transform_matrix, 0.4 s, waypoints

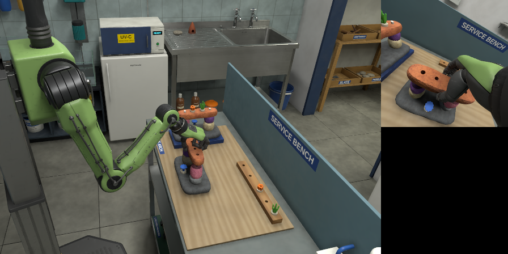R 501 -189 1020, 9 13 -99, 94 -34 4, 48, tips 15 15 125, 23 77 125, 6 78 125, -10 43 56. Base. Camera -60 -1029 1767, 46 71 -54, 85 -52 4
matrix: 0.333 0.939 0.093 0.501 0.930 -0.343 0.133 -0.189 0.157 0.042 -0.987 1.020; gripper: 0.048; thumb: 0.015 0.015 0.125; index: 0.023 0.077 0.125; middle: 0.006 0.078 0.125; ring: -0.010 0.043 0.056
base: 0.000 0.000 0.000

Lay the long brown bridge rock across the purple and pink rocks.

matrix: 0.321 0.942 0.097 0.501 0.934 -0.331 0.133 -0.189 0.158 0.048 -0.986 0.995; gripper: 0.034; thumb: 0.017 0.052 0.115; index: 0.022 0.058 0.121; middle: 0.005 0.059 0.119
